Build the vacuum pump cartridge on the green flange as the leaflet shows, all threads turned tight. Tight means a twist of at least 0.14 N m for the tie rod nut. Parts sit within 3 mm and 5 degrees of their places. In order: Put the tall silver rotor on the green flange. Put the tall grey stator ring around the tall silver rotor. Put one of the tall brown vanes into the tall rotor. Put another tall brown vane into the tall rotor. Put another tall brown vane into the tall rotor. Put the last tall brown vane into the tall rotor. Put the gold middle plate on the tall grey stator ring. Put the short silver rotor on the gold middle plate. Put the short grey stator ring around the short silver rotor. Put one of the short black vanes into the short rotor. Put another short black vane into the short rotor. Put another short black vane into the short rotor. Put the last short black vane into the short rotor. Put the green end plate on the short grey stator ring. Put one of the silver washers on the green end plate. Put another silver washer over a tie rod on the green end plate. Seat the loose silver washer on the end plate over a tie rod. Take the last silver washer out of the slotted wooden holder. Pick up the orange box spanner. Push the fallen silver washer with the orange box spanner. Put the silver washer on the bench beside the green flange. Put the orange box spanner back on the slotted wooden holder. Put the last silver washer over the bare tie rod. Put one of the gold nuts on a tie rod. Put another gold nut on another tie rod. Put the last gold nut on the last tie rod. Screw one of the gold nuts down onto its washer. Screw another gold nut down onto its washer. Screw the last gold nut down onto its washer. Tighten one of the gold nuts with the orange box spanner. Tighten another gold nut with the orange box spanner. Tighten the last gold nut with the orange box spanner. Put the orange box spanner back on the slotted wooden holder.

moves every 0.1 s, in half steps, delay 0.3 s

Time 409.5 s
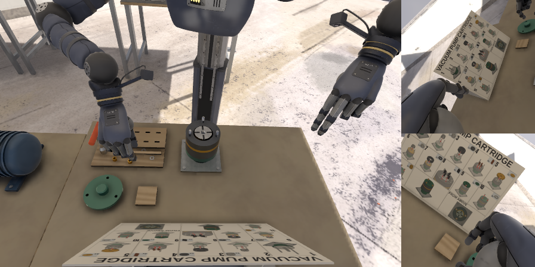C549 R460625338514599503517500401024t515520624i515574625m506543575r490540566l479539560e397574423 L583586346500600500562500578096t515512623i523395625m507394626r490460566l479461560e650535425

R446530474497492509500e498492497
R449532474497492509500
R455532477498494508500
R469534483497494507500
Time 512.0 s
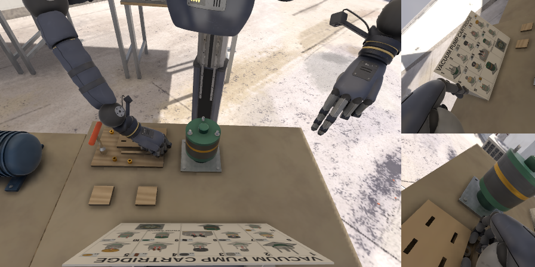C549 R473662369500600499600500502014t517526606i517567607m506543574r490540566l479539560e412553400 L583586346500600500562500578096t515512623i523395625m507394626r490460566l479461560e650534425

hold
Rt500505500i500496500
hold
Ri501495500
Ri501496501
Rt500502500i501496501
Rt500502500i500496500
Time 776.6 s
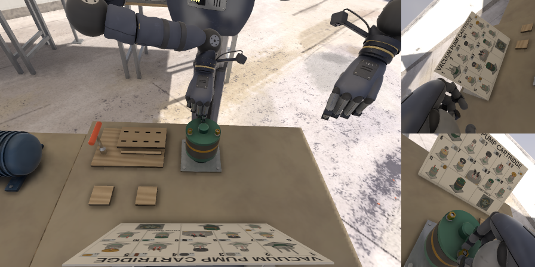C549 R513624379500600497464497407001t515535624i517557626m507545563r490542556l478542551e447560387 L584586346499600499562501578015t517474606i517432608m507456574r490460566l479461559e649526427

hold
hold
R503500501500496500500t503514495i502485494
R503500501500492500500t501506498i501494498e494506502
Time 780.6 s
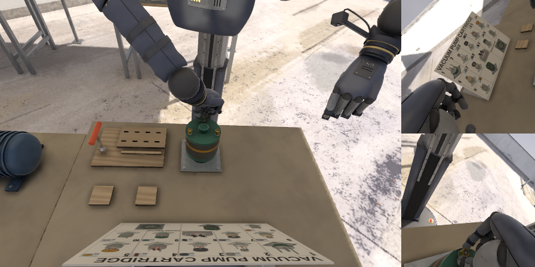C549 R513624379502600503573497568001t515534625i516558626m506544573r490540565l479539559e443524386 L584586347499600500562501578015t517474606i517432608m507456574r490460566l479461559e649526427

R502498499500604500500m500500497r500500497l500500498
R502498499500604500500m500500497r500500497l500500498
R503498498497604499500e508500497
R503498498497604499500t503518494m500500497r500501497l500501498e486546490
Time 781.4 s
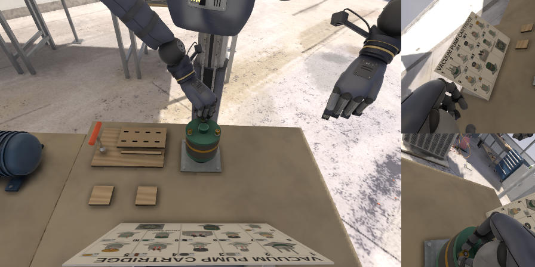C549 R513624379503600498562496422001t514534624i516556625m506544566r490540558l478540553e435525388 L584586347499600499562501578015t517474606i517432608m507456574r490460566l479461559e649525427

R503500501498600501500
R502500499498602501500
R502500499498594501500t503517494i503483493r499501499
R503500501500580500500e553578515
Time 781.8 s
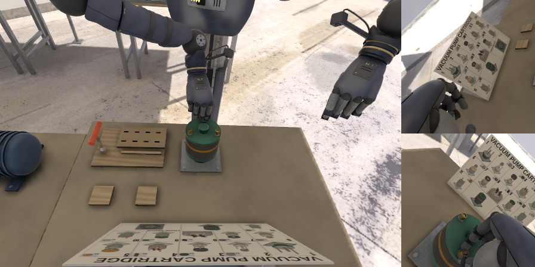C549 R513624379501600497492497400001t515535624i516558626m506545563r490541557l478541551e440552387 L584586347499600499562501578015t517474606i517432608m507456574r490460566l479461559e649526427

R501500502500550500500
hold
hold
hold
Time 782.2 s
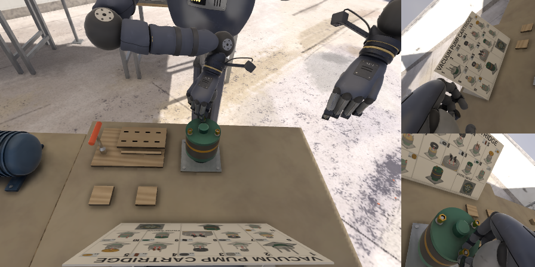C549 R513624379499600498439497421001t515536624i516558626m506545563r490542556l478542551e450567389 L584586346499600500562501578015t517474606i517432608m507456574r490460566l479461559e649526427

R500500500500498500500t501510497i502489497r500501500
R500500500500494500500t500502500i500498500r500500499e495508503
R500498500500478500500t500499500i500501500r500499500
R500500500500458500500t500498500i499502500r500499500
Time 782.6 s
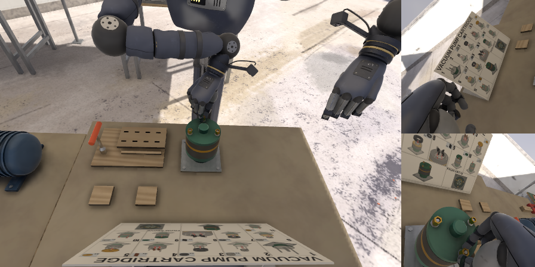C549 R513624379499600497438497421001t516536624i516558626m506545563r490542556l478542551e451567389 L584586346499600500562501578015t517474606i517432608m507456574r490460566l479461559e649526427

R500500500500430500500t500496499i500503499
R499500498500408500500i500503499r500501500
R497500499500400500500t500497500
R498498501502398499500m500500502r500499502l500499501e412432513
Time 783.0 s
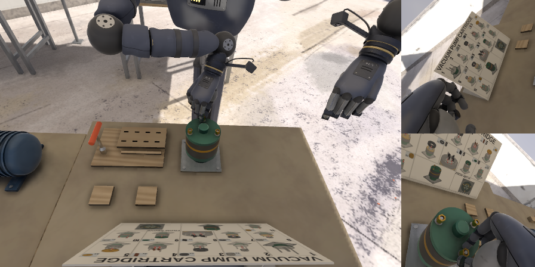C549 R513624379499600497459497409005t516534625i515561626m506545563r490541556l478542551e444563388 L584586347499600499562501578015t517474606i517432608m507456574r490460566l479461559e649526427

R498498501502396499500m500501504r500498503l500500503e420424518
R499498498500396500500m500499505r500499506l500499504
R499498498501398497500m500498507e462414516
R500500500502402499500r500500503l501498504
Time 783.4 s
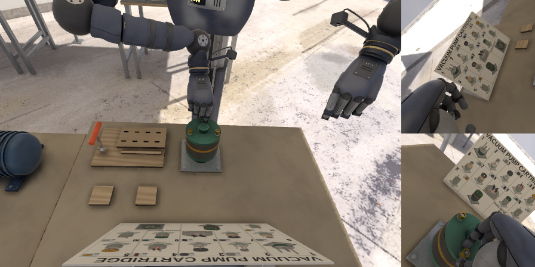C549 R513624379501600498533498406009t515530624i516563625m506545564r490541557l478541552e426548391 L584586347499600499562501578015t517474606i517432608m507456574r490460566l479461559e649526427

R500500500502406499500m500500505r500500502
R502498496501412497500m500500502r500500502l501499503
R501496494501418497500m500500502r500500502
R501496494502424499500r500500502e615426492
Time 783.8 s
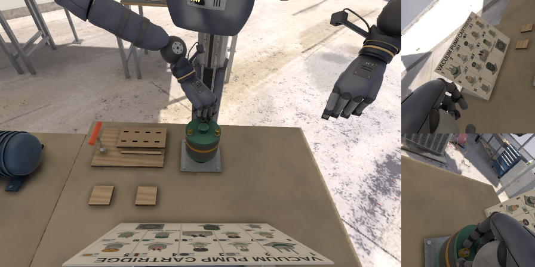C549 R513624379502600499589498455009t515530624i516564625m507543571r490540563l478539557e426527391 L583586347499600499562501578015t517474606i517432608m507456574r490460566l479461559e649526427

R501496497500426500500l500500501e573476494
R497500502501418502500r500500501e544512490
R495500503503406501500e530536484
R497502502503408501500e520548484
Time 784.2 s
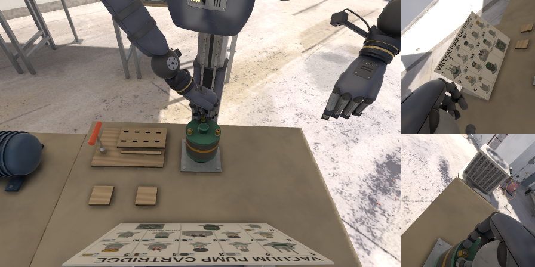C549 R513624378503600500599497515009t515530624i516564625m507543574r490540565l479539559e448511389 L584586347499600500562501578015t517474606i517432608m507456574r490460566l479461559e649526427

R500502500500420500500e514552485
R500500500500448500500
R498500501501480502500e505514497
hold
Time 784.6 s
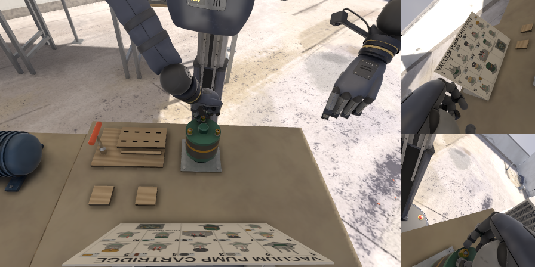C549 R513624379502600503563496577009t515530624i516564625m507543574r490540566l478539560e453520385 L584586346499600500562501578015t517474606i517432608m507456574r490460566l479461559e649526427

R498500501500500500500
Rt500502500i500499500
R500498500500502500500t500505500i500496500
R501498502500504500500i500496500e490504500
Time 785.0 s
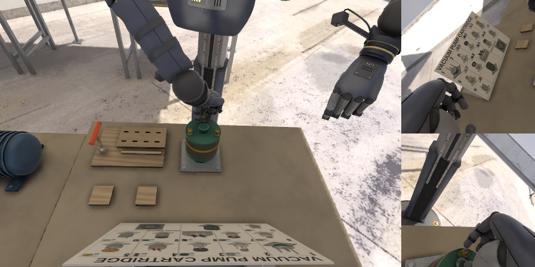C549 R512624379501600503556497583009t515530624i516564625m507543574r490540566l478539560e454522385 L584586347499600499562501578015t517474606i517432608m507456574r490460566l479461559e649526427

R501500502500504500500t499505500i500495500e486508500
R498500501500506500500t499502500i500495500e486508500
R498500501500520500500i500499500e470510501
R500500500500538500500t501508497i501493497m500500499r500500499l500500499e450510505
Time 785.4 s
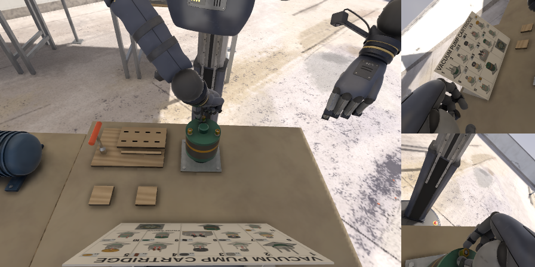C549 R513624379501600503558497582003t515534625i516560626m507543574r490540566l478539560e452523385 L584586347499600500562501578015t517474606i517432608m507456574r490460566l479461559e649526427

R500500500500568500500t502514495i502487495m500500497r500500497l501500497
R500500500499598498500t503518494i503484494
R500500500499614498500t503517494m500500497r500500497l501501497
R500498500500616500500m500500497r500500497l501501497
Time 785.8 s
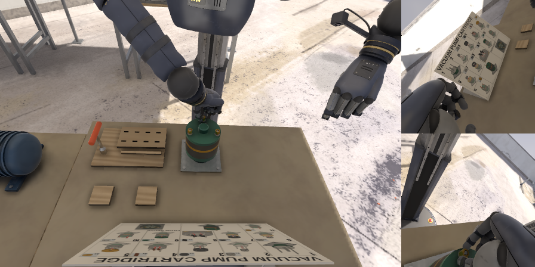C549 R513624379502600503574497567001t514535624i516558625m507544573r490540565l478539559e443523386 L584586346499600499562501578015t517474606i517432608m507456574r490460566l479461559e649526427

R502498499500616500500m500500497
R504498499497618499500m500500497r500500497l500500498e510490500
R503498498498616501500e504524492
R502500499499612503500m500500497r500501497l500500498e518544483
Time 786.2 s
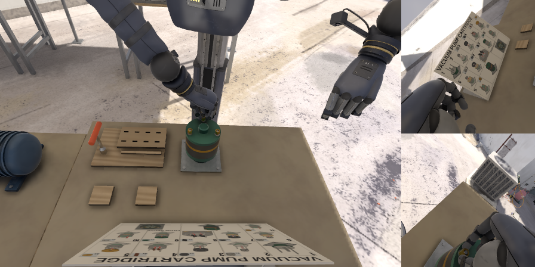C549 R513624379503600501599497489000t515536624i517558625m507544569r490540561l479540555e437515390 L584586347499600500562501578015t517474606i517432608m507456574r490460566l479461559e649526427

R500500500498610501500e543550478
R502500499498608501500t504518494m500500497r500501498l500501498
R504500499498606501500e531610481
R504500499498608501500e520650491
